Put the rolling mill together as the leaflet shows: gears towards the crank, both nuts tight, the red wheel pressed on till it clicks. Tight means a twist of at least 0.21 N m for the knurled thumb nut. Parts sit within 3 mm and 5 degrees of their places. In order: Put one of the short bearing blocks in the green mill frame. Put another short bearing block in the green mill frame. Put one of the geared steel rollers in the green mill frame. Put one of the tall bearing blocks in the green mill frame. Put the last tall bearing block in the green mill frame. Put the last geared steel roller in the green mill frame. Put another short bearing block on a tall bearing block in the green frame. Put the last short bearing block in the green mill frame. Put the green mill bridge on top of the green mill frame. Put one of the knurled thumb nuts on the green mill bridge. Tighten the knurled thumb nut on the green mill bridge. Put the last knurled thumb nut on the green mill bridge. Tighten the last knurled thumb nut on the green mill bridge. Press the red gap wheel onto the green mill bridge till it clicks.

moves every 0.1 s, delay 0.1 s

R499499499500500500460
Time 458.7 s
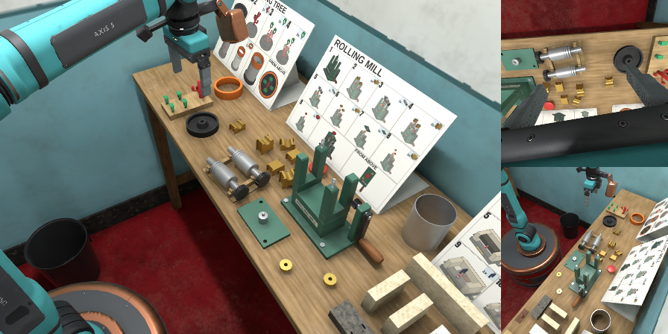C547 R463629435500600500437500577110

R501504503501500499460
R504513508503500496460
R508526516505501493460
R512538524508501489477
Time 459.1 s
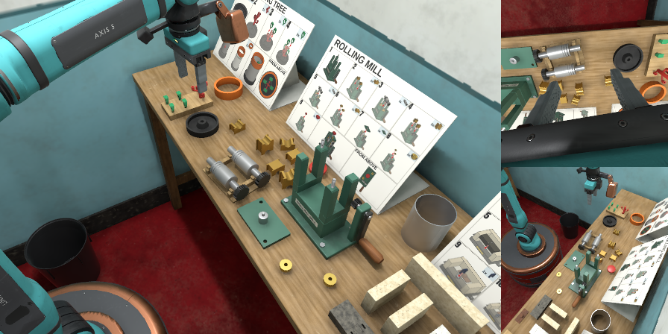C547 R464631437502600501437500577070

R515547531510502487500
R517552535511502485500
R518554536512502484500
R518555536512501484500
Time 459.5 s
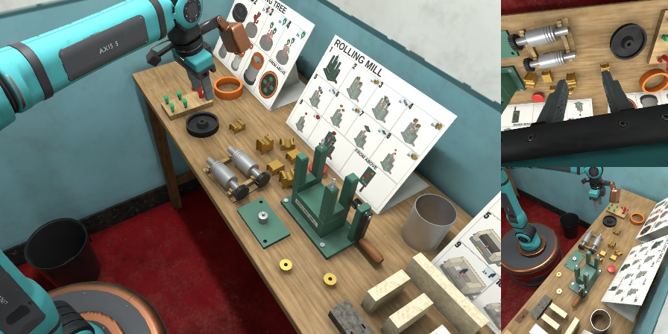C547 R469645446515598510438501579047

R518555537513501484500
R518555537513501484500
R518555536513502484500
R517554536513502484500
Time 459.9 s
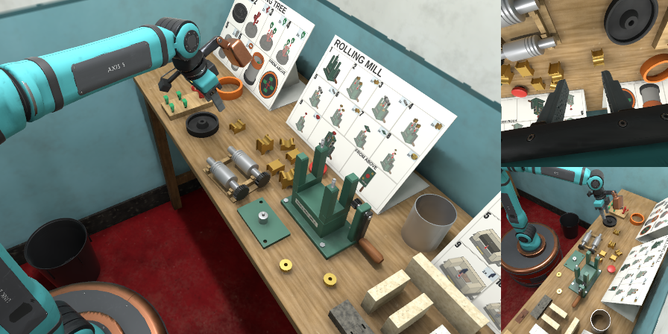C547 R475663458531592522440501580047

R517553533512501486500
R516552531511501487500
R514546525508500490500
R510537518506500493500
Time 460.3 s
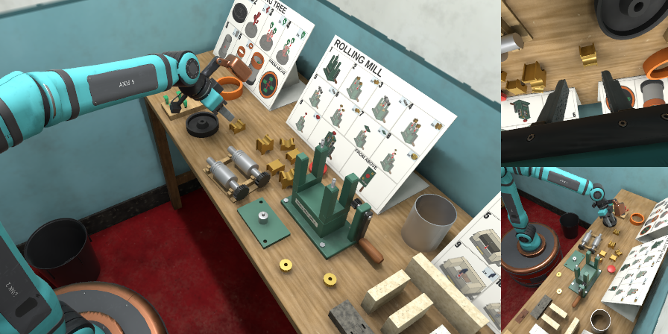C547 R480680468545583532441501581047

R507525511
R504513505
hold
hold
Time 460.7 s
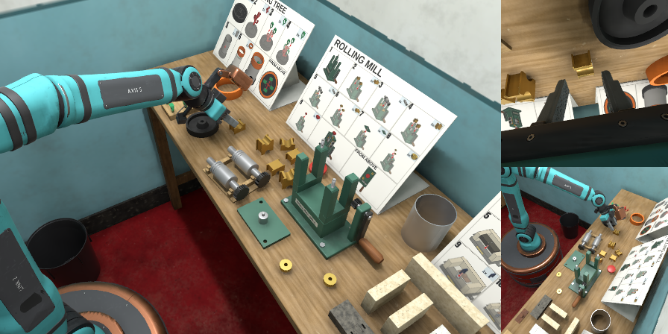C547 R482688472549580535441500581047

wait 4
R499498498
hold
hold
hold
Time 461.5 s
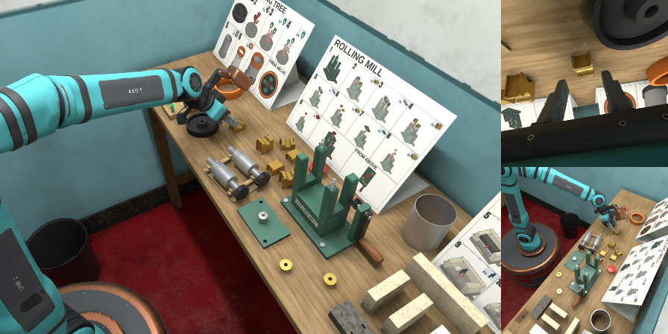C547 R483688472549580535441500581047

R500499499
R502505500
R504512502
R506520503
R507523504
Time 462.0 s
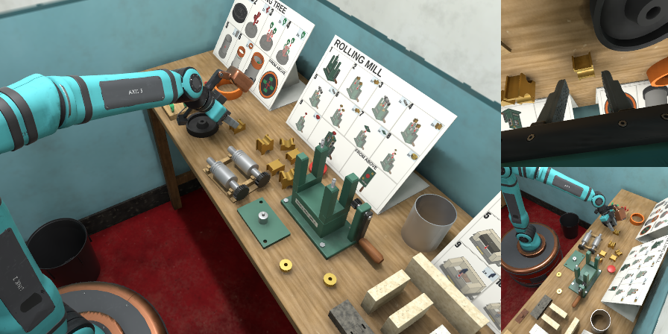C547 R483690472549580535441500581047

R506520503
R505516502
R502510501
hold
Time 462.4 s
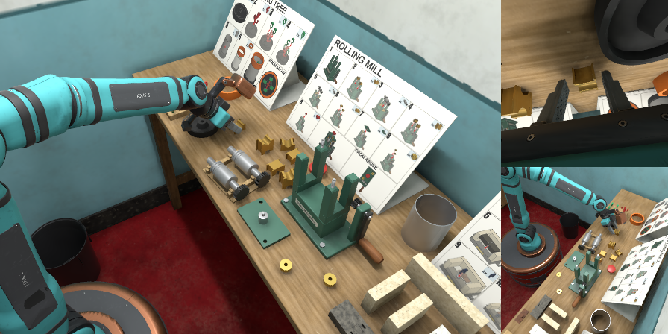C547 R485697474549580535441500581047

hold
hold
R500499499500500500460
R500499499500500500460
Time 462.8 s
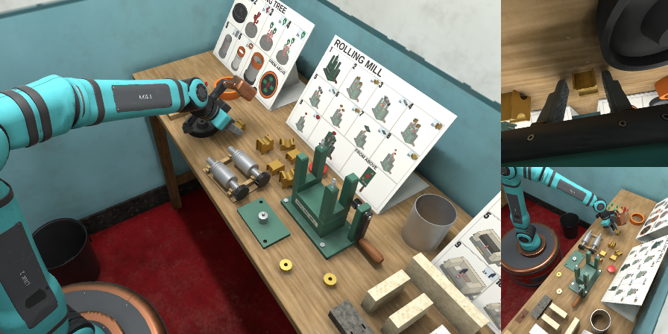C547 R485698474549580535441500581047

R500498499500500500466
hold
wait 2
R500487496
R500474491
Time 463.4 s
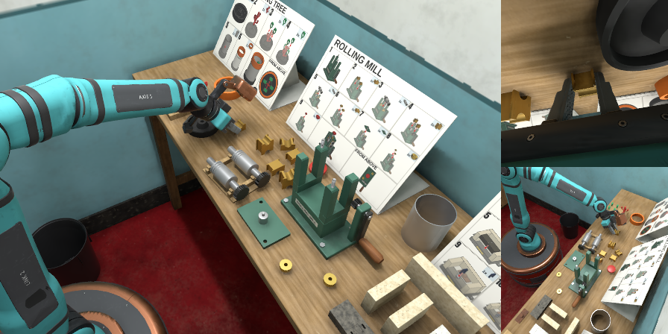C547 R485698474548580535441500581029

R502461477501501499500
R503456463
R505457447500502499500
R507459437500502500500
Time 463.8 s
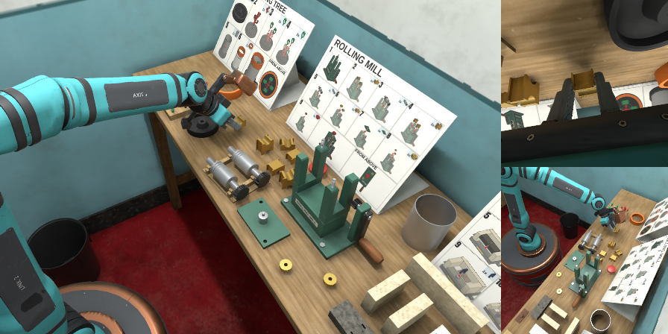C547 R486689469549580535442500581029

R508462432500502500500
R511462430500502500500
R514462431500503500500
R518461432
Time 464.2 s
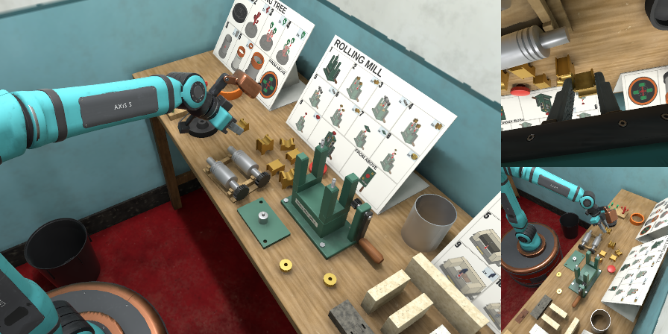C547 R488677449549580535443500582029

R524461435500503500500
R529460437
R535460441499503499500
R541459446
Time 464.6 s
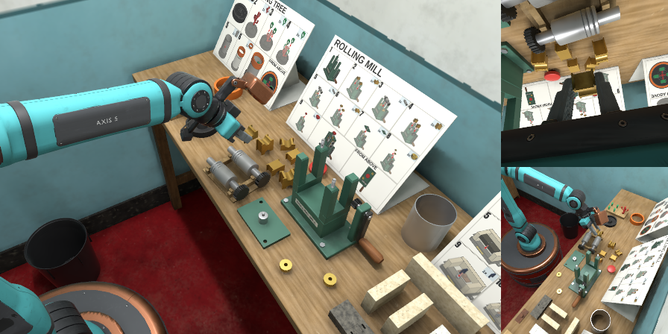C547 R495666429550580534445499584029

R548459452499503499500
R554460457500503499500
R557461461
R558463464500503499500
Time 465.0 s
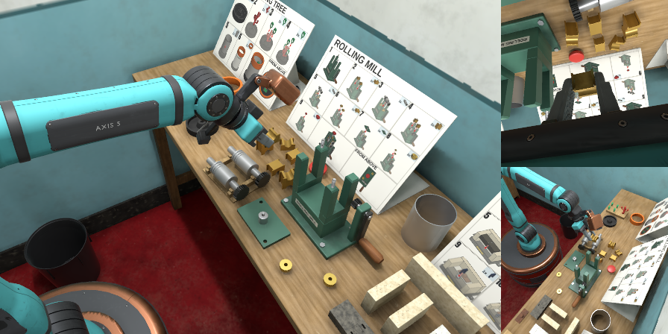C547 R509654413551580532447500585029

R552472469
R544484474
R531500482
R519511489
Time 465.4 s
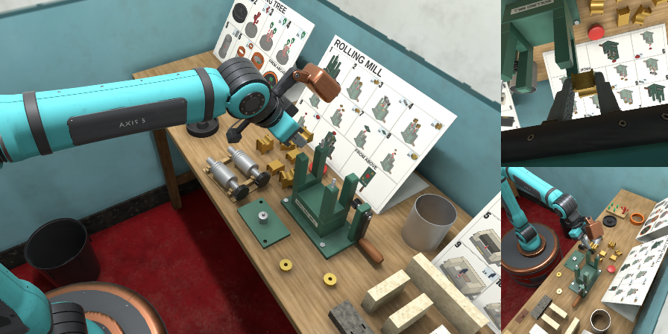C547 R526644403552580531449500586029

R509512495
R503507498500501500500
hold
R499500499
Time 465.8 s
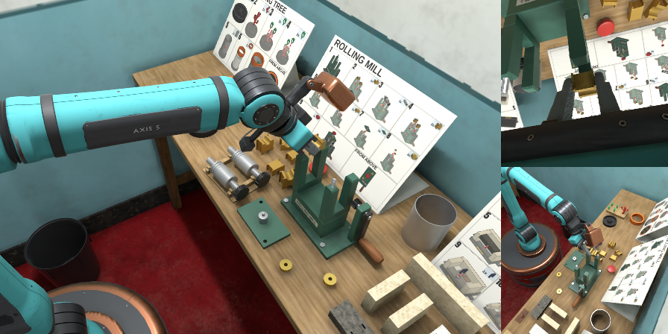C547 R531648401552580531450500586029

hold
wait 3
R498498501
hold
hold
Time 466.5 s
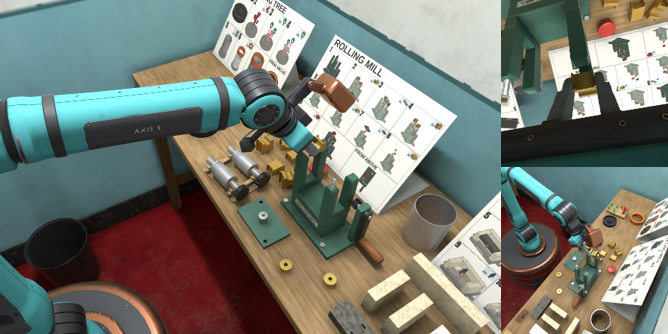C547 R531648400552580530450500587029

hold
hold
R498502499
R497506499
R497511499
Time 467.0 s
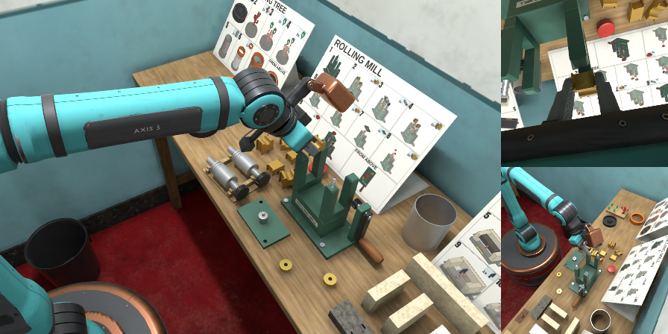C547 R530648401552580530450500587029

R498515500
R499521500
R499529499
R498535499
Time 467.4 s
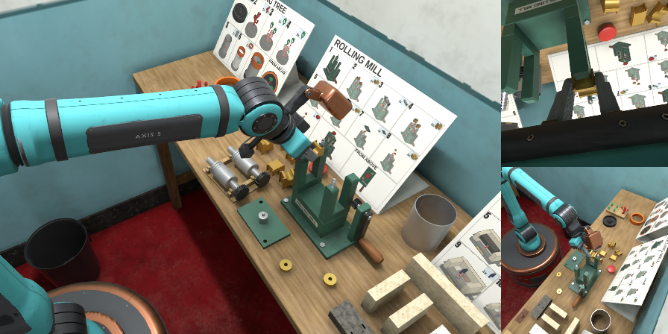C547 R530654401552580530450500587029

R498537499
R498537499
R498535499
R498528499
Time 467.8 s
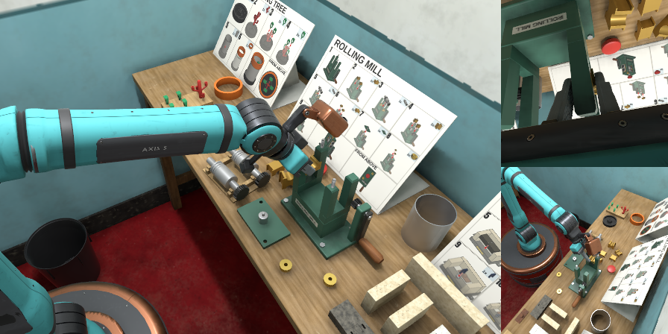C547 R530666401552580530450500587029

R498520499
R498511500
hold
hold
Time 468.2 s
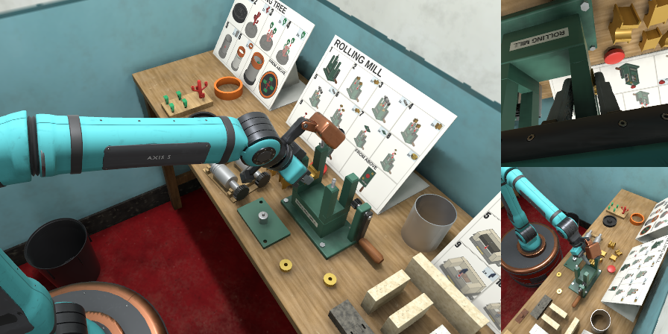C547 R530672401552580530450500587029

hold
hold
R498499499500500500515
R498499499500500500509
hold
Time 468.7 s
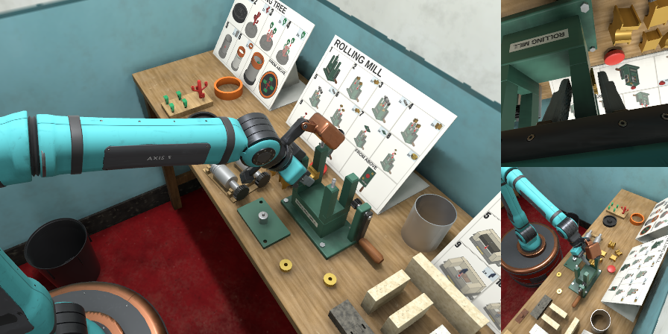C547 R530673401552580530450500587044

hold
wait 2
R491494495
R481489490
R470483484
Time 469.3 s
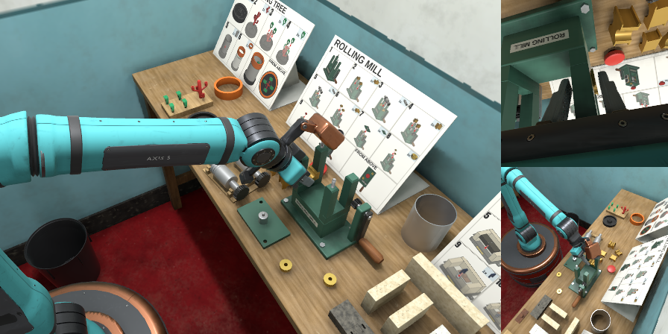C547 R530673400552580530450500587038

R463480483500501499500
R463485491500504499500
R466492501500506499509
R473500514500509499500
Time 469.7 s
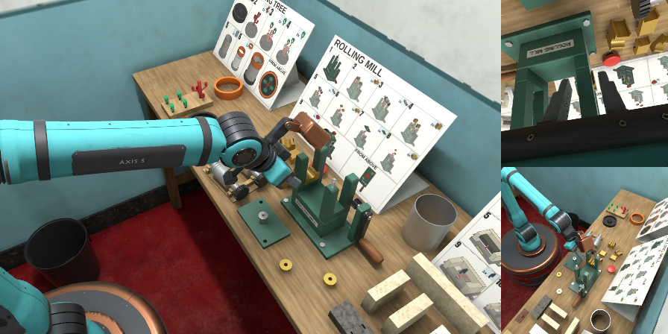C547 R520668396553579530451500587038

R479507524500510499500
R485512538500512499500
R490515551500514499500
R496516561500514499500
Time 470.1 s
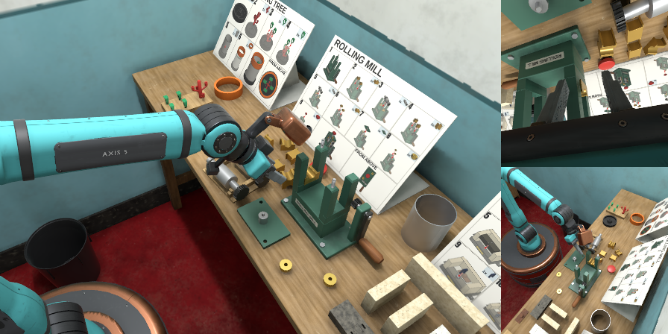C547 R513669402557579524460500592047

R500516566501514498500
R504516568501513498500
R506516569501512498500
R508516569501511498500
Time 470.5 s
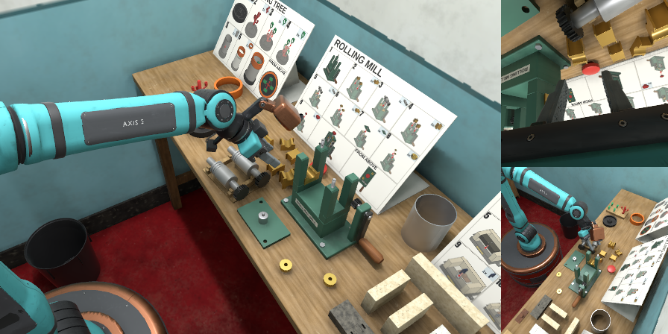C547 R512675421561578515475501597047

R509517567501511497500
R510520564501510497500
R511522558501509497500
R511524545501507498500
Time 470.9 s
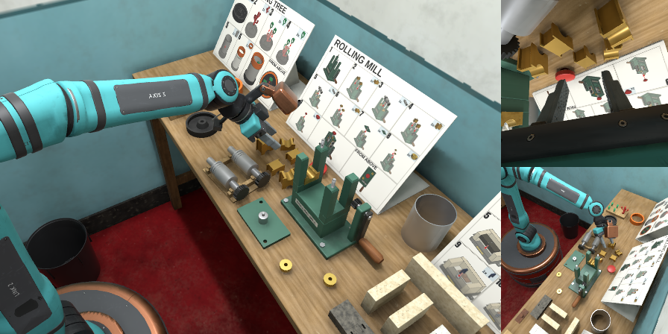C547 R515680442564576508487501599047

R510523530
R507516515
R503509506501501500500
hold
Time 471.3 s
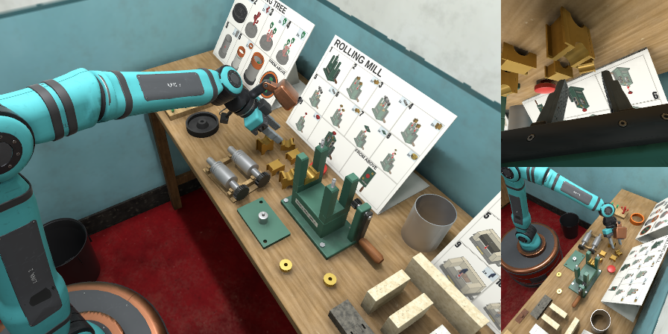C547 R518687454566575504493501600047

hold
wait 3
R500498498
hold
hold
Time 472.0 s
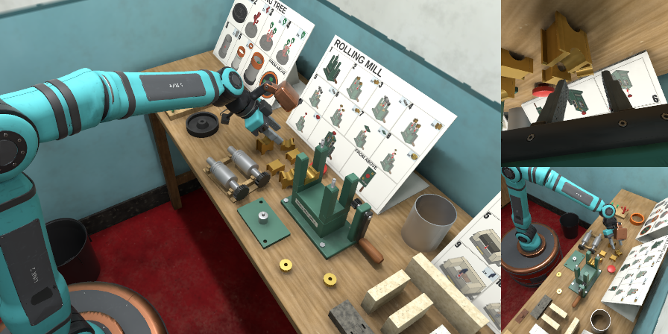C547 R519689455566575504494500600047

hold
hold
R503506499
R505513499
R508520499
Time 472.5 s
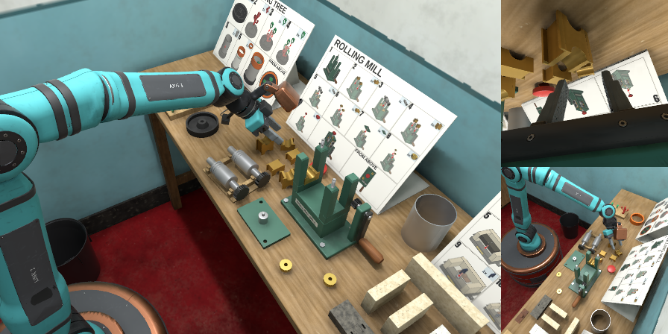C547 R519689455566575504494500600047

R508523500
R507520500
R506516500
R504509499
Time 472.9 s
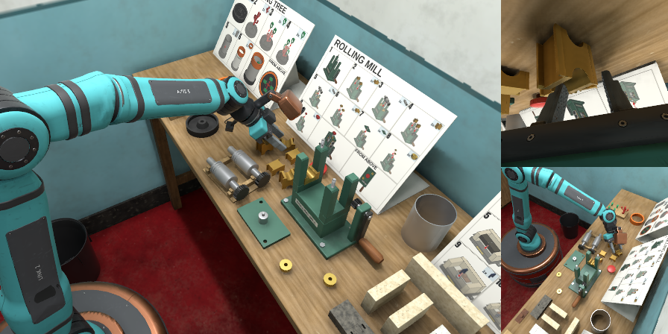C547 R522696455565575504494500600047

R502504499
hold
hold
R500499499500500500460
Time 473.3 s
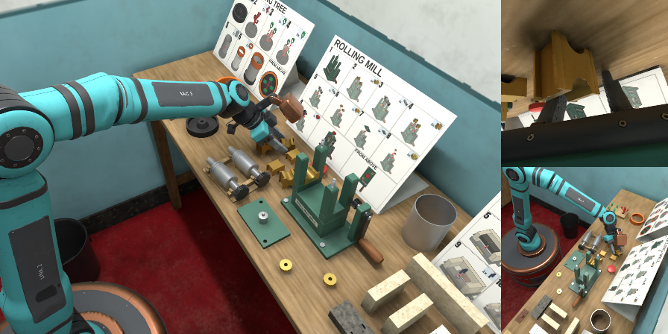C547 R522698455566575504494500600047

R500499499500500500460
R500499499500500500461
hold
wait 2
R500487498
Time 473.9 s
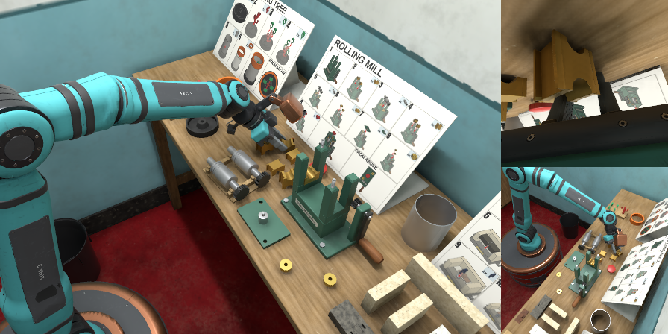C547 R523698455566575504494500600029

R500474497
R501456493500499500500
R501443489500498499500
R503435483500497500500
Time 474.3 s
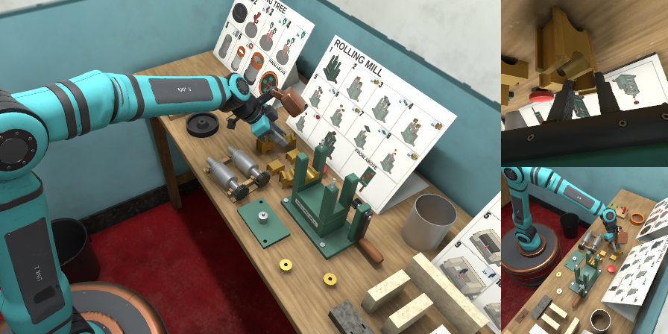C547 R523691454565576504493500600029

R505431479500496500500
R506429475500496500500
R507429472500495500500
R508430468500495500500
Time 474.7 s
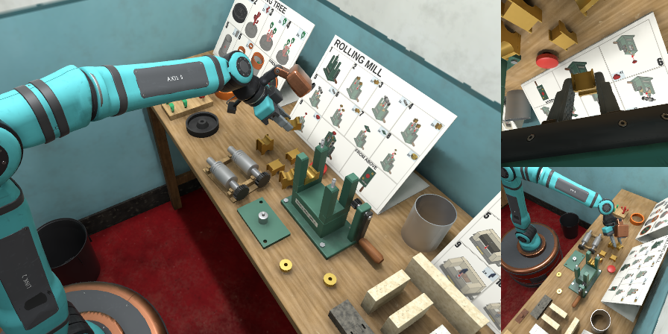C547 R524670448565576507489500599029

R509433464500494500500
R511437458500493500500
R512443452500492500500
R514450446500491499500
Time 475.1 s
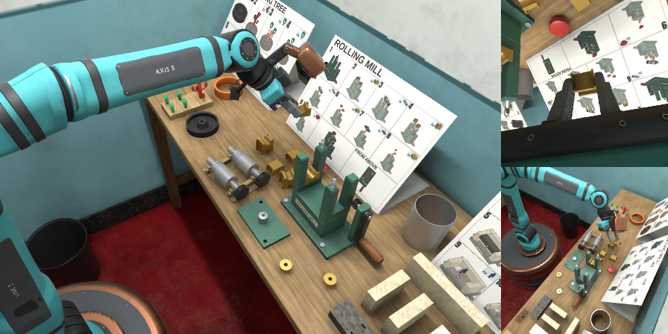C547 R528650437564576511482500598029

R515458441500490499500
R516468438500490499500
R515476438500490499500
R513485446500492499500
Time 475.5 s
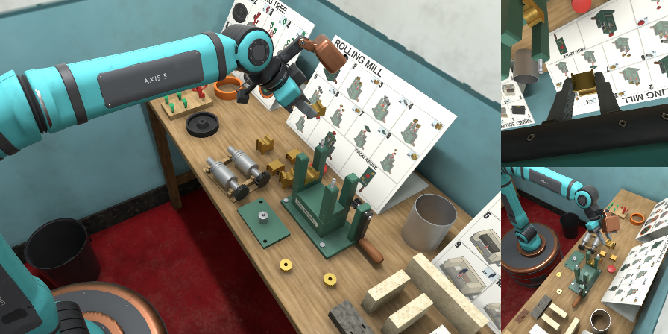C547 R533637419562576518472500596029

R511492454500493499500
R511496457500493499500
R512498453500492500500
R514499444500491500500
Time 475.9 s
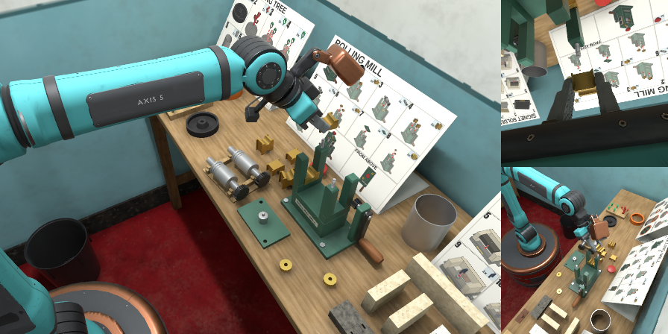C547 R537635404561576523464500593029

R515500437500490499500
R515502438500490499500
R514506444500491498500
R510515461500494499500
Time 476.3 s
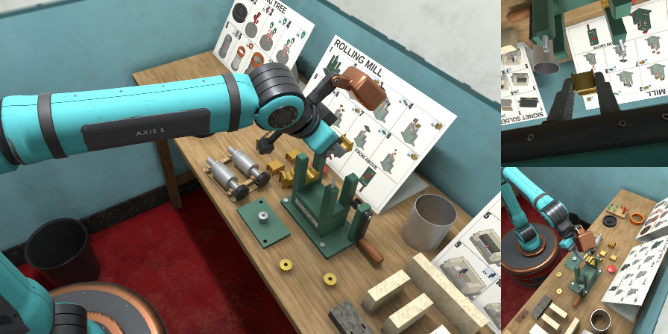C547 R542636385558576530454500589029

R505525478
R501530491
R499530497
R498521499
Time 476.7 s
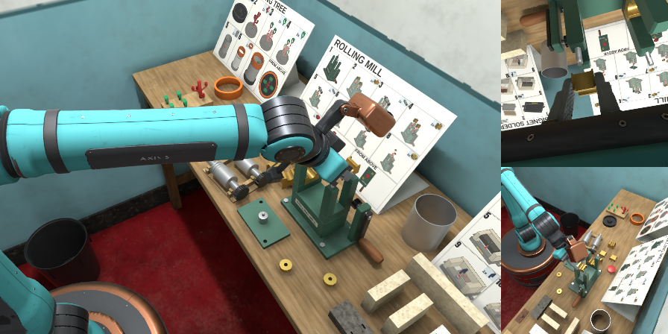C547 R544644378557575533450500587029

hold
hold
hold
hold
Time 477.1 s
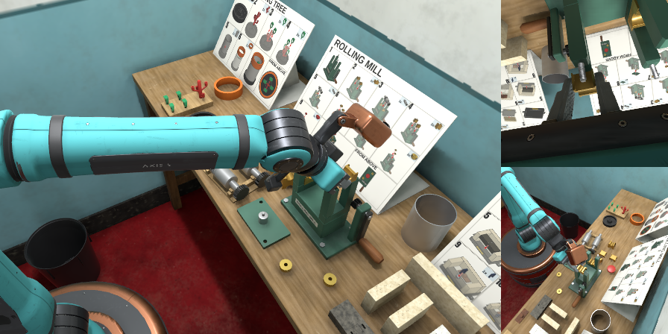C547 R544648378557575532450500587029

hold
R499498500500499500500
R499500500
R499504500501499499500
R499508500
R499511500
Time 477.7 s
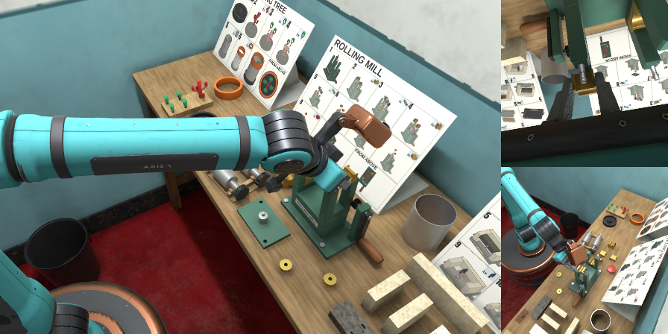C547 R544649378557575533450500586029

R499516500
R499524500
R499532500
R499537500
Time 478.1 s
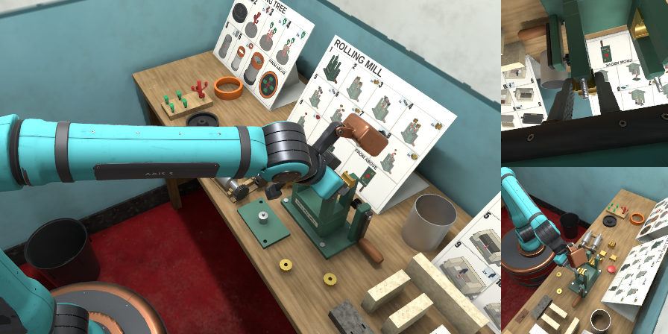C547 R544655378557575534449500586029

R499538500
R499538500
R499533500
R499526500
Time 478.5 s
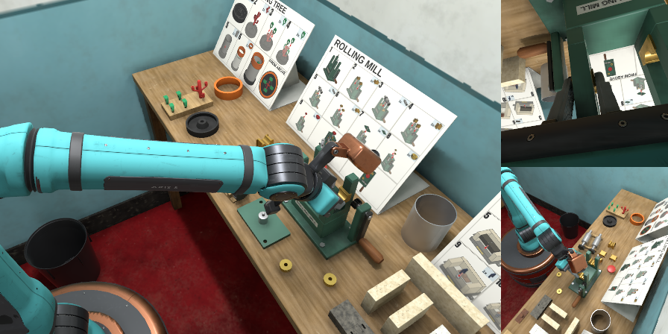C547 R544667378557575534450500586029

R499517500
hold
hold
hold
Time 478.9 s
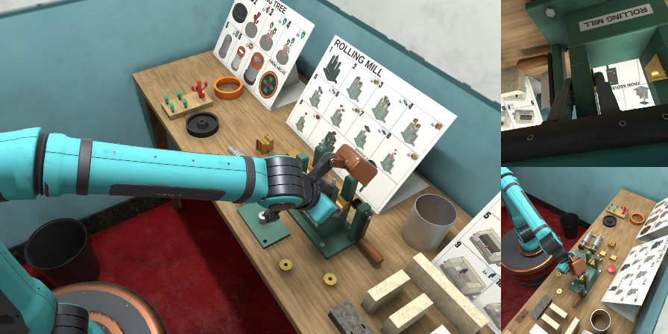C547 R544673378557575533450500586029

R499499500
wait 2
R499499500500500500514
R499499500500500500509
hold
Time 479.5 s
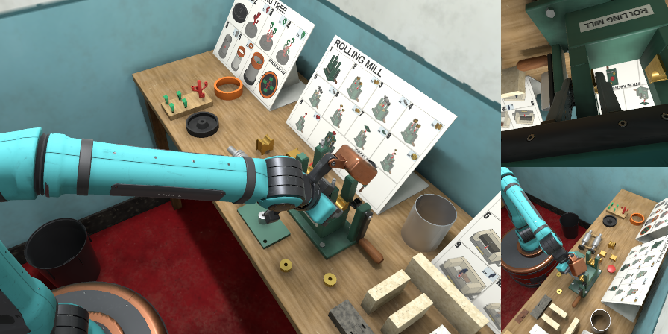C547 R544673378557575534450500586041

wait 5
R498498501
hold
hold
hold
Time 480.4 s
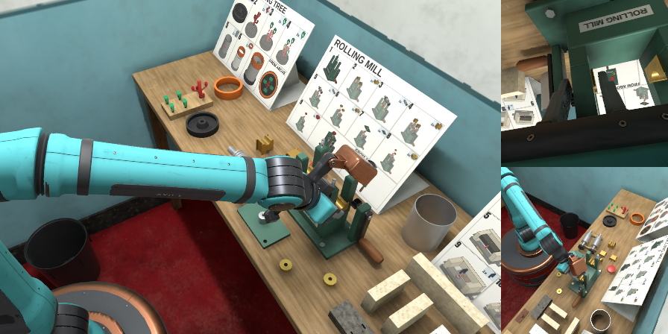C547 R544673378557575534450500586038

hold
R489494494
R478490488499499500500
R464485480497497499500
R456484477494493498522
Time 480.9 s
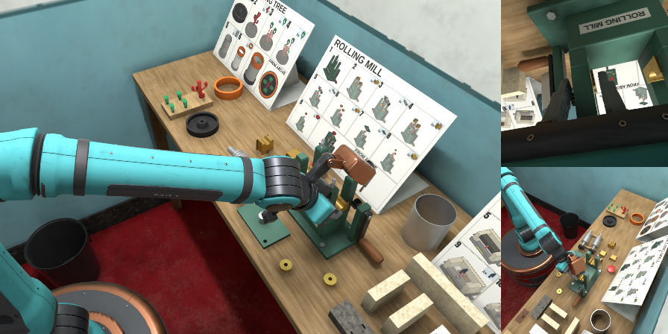C547 R542672377557575533449500586038

R457487479491489497500
R460493485487483496500
R458499499482475494500
R452504513477468493500
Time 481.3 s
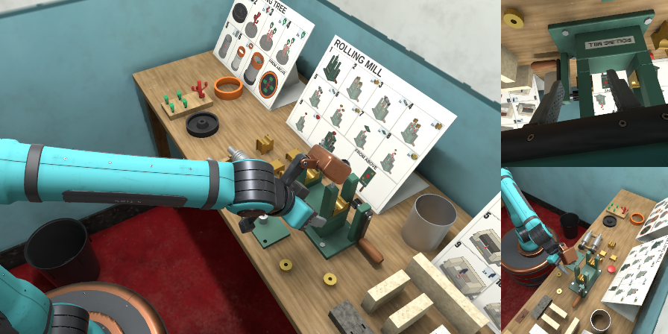C547 R529668370556576533441508581060

R445506529474463492500
R442509540473461491500
R442509547474461492500
R443510551476462492500
